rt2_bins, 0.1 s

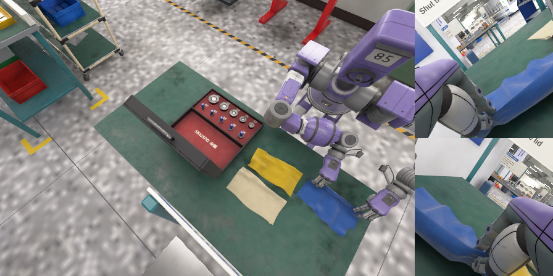R 472 179 46, 37 7 -93, 91 17 38, 0, tips 16 32 124, 23 47 125, 5 47 126, -13 46 122. L 467 350 45, 38 -6 -92, -91 15 -38, 0, tips 14 -40 123, 24 -49 125, 4 -54 124, -13 -47 122. Base. Camera 948 -50 919, -33 -30 -89, -66 75 -1

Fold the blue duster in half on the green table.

0 123 128 125 128 126 128 255 128 128 128 128 128 128 128 128 128 128 128 128 123 128 125 129 126 128 255 128 128 128 128 128 128 128 128 128 128 128 128 128 128 128
